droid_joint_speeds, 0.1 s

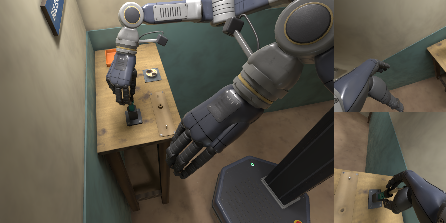R joints 62 57 -65 63 80 -73 -59, 544 -374 113, -1 -1 -100, 68 74 -1, 28, tips 15 25 124, 24 68 126, 6 69 125, -10 40 63, -21 39 59. L joints 6 82 -78 93 45 -98 79, 492 -51 274, 0 0 -100, -100 0 0, 96, tips 15 12 123, 21 -106 124, 4 -106 125, -13 -107 122, -28 -104 102. Torso joints 691. Base. Camera 628 101 619, -26 -57 -78, -91 42 0

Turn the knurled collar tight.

[-0.85, 0.52, 0.16, -1.52, 0.52, -1.09, -2.28, 0.71, 0.000, 0.000, 0.000, 0.000, 0.000, 0.000, 0.000, 0.000, 0.000, 0.000, 0.000, 0.000, 0.000, 0.000, 0.000, 0.00, 0.00, 0.00, 0.01, 0.00, 0.00, 0.00, 0.00, 0.000, 0.000, 0.000, 0.000, 0.000, 0.000, 0.000, 0.000, 0.000, 0.000, 0.000, 0.000, 0.000, 0.000, 0.000, 0.000, 0.000, 0.000, 0.00]
